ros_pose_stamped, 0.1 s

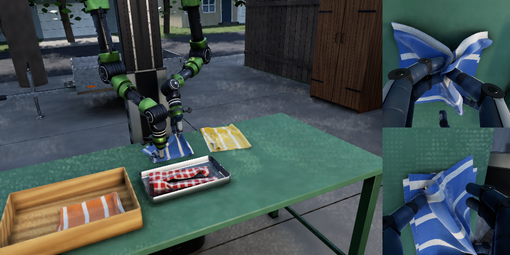R 320 -79 49, -67 0 -75, -74 -8 66, 55, tips 0 -37 146, 12 35 147, -12 35 147. L 285 48 88, -1 0 -100, 100 -1 -1, 0, tips 0 7 142, 12 -9 145, -12 -8 145. Base. Camera 1536 -370 673, -86 34 -39, 38 92 -5
right_pose: {position: {x: 0.3201, y: -0.0789, z: 0.0488}, orientation: {x: 0.686, y: -0.634, z: -0.262, w: 0.242}}
right_gripper: {position: 0.0549}
right_thumb: {thumb_x: 0.0000, thumb_y: -0.0366, thumb_z: 0.1459}
right_index: {index_x: 0.0115, index_y: 0.0354, index_z: 0.1468}
right_middle: {middle_x: -0.0115, middle_y: 0.0355, middle_z: 0.1468}
left_pose: {position: {x: 0.2846, y: 0.0483, z: 0.0878}, orientation: {x: -0.709, y: -0.705, z: 0.006, w: 0.004}}
left_gripper: {position: 0.0000}
left_thumb: {thumb_x: 0.0000, thumb_y: 0.0068, thumb_z: 0.1423}
left_index: {index_x: 0.0115, index_y: -0.0095, index_z: 0.1452}
left_middle: {middle_x: -0.0115, middle_y: -0.0081, middle_z: 0.1446}
base: {forward: 0.0000, left: 0.0000, turn_left: 0.000}

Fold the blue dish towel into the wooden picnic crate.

right_pose: {position: {x: 0.3070, y: -0.0810, z: 0.0483}, orientation: {x: 0.683, y: -0.640, z: -0.255, w: 0.241}}
right_gripper: {position: 0.0551}
right_thumb: {thumb_x: 0.0000, thumb_y: -0.0369, thumb_z: 0.1460}
right_index: {index_x: 0.0115, index_y: 0.0354, index_z: 0.1469}
left_pose: {position: {x: 0.2845, y: 0.0482, z: 0.0880}, orientation: {x: -0.709, y: -0.705, z: 0.005, w: 0.004}}
left_thumb: {thumb_x: 0.0000, thumb_y: -0.0015, thumb_z: 0.1385}
left_index: {index_x: 0.0115, index_y: -0.0008, index_z: 0.1418}
left_middle: {middle_x: -0.0115, middle_y: -0.0003, middle_z: 0.1414}
base: {forward: 0.0000, left: -0.0001, turn_left: 0.000}
